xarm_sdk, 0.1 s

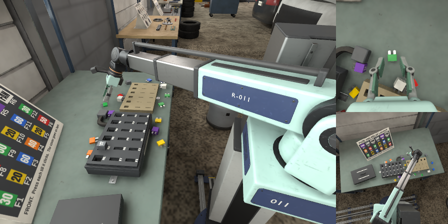R -237 -771 52, 29 -39 -87, -81 -59 0, 40. Base. Camera 379 -245 537, -75 -23 -62, -30 96 0
arm.set_servo_cartesian([-237.1, -771.3, 52.0, 179.8, -29.1, -53.7])
arm.set_gripper_position(352)
base.move(0.0, 0.0, 0.0)

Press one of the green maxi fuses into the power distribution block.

arm.set_servo_cartesian([-238.1, -772.3, 28.0, 179.8, -29.1, -52.7])
base.move(0.0, 0.1, 0.0)
